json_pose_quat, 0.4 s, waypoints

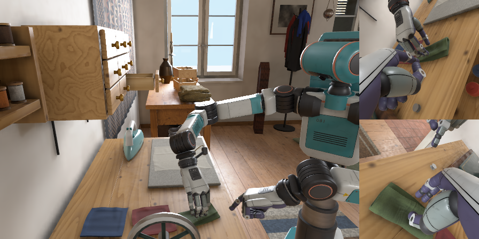R 592 -276 42, 1 -3 -100, 40 91 -2, 30, tips 15 35 122, 21 80 123, 4 80 123, -12 81 120, -28 82 106. L 599 -90 90, 9 -13 -99, -17 97 -14, 0, tips 33 -78 94, 29 -110 116, 5 -29 74, -8 -26 69, -19 -28 64. Camera 1149 123 570, -72 -62 -31, -65 76 0
{"right": {"position": [0.592, -0.276, 0.042], "rotation": [0.009, 0.206, 0.978, -0.012], "gripper": 0.030, "thumb": [0.015, 0.035, 0.122], "index": [0.021, 0.080, 0.123], "middle": [0.004, 0.080, 0.123], "ring": [-0.012, 0.081, 0.120], "little": [-0.028, 0.082, 0.106]}, "left": {"position": [0.599, -0.090, 0.090], "rotation": [0.040, -0.090, 0.993, -0.068], "gripper": 0.000, "thumb": [0.033, -0.078, 0.094], "index": [0.029, -0.110, 0.116], "middle": [0.005, -0.029, 0.074], "ring": [-0.008, -0.026, 0.069], "little": [-0.019, -0.028, 0.064]}}

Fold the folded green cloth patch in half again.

{"right": {"position": [0.574, -0.309, 0.051], "rotation": [-0.030, 0.205, 0.977, -0.053], "thumb": [0.016, 0.035, 0.122], "index": [0.022, 0.080, 0.123], "little": [-0.028, 0.082, 0.107]}, "left": {"position": [0.600, -0.090, 0.089], "rotation": [0.041, -0.089, 0.993, -0.069], "thumb": [0.033, -0.078, 0.095], "ring": [-0.009, -0.026, 0.069], "little": [-0.019, -0.029, 0.065]}}
